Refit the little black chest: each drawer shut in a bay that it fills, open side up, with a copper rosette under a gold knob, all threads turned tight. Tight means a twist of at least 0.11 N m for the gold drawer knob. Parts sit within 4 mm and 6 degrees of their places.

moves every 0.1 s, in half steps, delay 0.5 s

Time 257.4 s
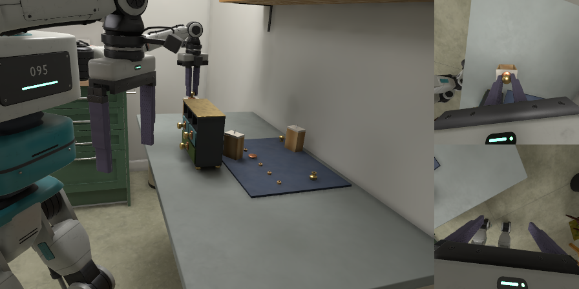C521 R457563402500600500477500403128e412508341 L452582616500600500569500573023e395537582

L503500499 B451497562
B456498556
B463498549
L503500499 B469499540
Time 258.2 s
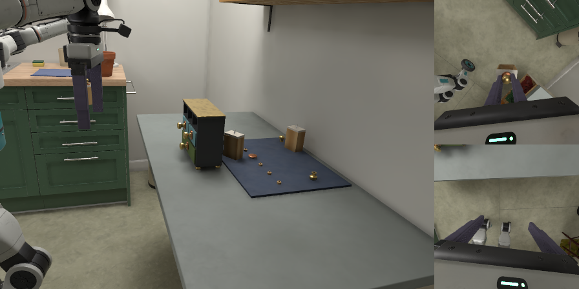C521 R425563445500600500515500401128e405508373 L340583641501600500537500593023e293537586

hold
L502500501
hold
R498500499
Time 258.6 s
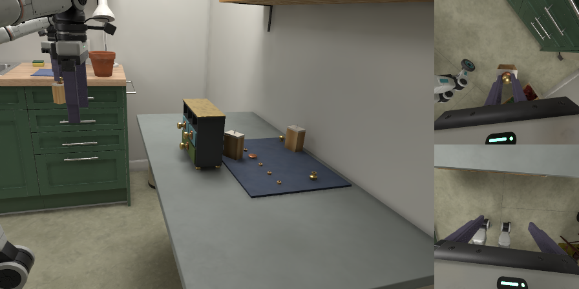C521 R417563451500600500522500403128e402508378 L318583640501600500530500596023e275537583

hold
hold
L514500488502510494500
L531502474504520489500
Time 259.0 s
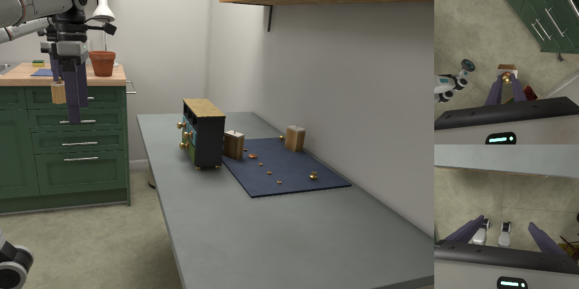C521 R418563451500600500522500403128e403508378 L319583640500600500530500596023e276537583

L551504459507532483500
L570506447511542478500
L584506434515552473500
L591504426518556470500
L595502425522556471500e467520477
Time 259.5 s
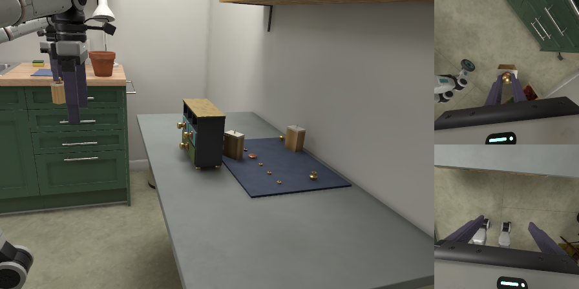C521 R417563451500600500522500403128e402508378 L321583639503600501535498594023e273537582

L597502426528556471500e476524482
L597500426530554472500
L595498425532552472500
L595498425535548476500
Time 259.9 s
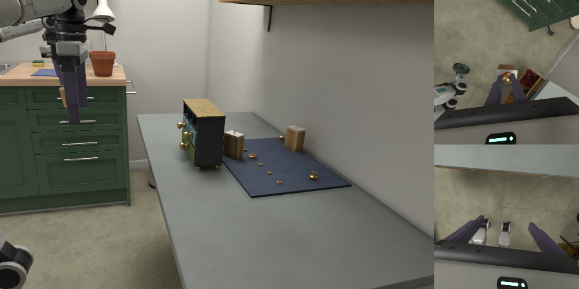C521 R417563451500600500522500403128e402508378 L337584626521597508563481576023e264539577

L596498428539544477500
L598498429541542475500e510506507
L596498428543540476500e519504514
Re502502501 L596496428545536477500e536500524
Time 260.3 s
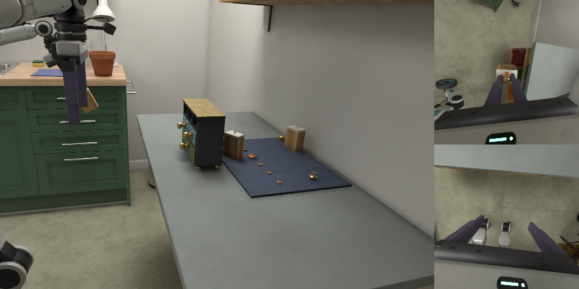C521 R417563451500600500522500403128e402508378 L361585607548586515580450532023e259543574

L596496428547534477500e551496531
L596494428549532478500e570496537
L595496425548528480500
L595494425551524478500
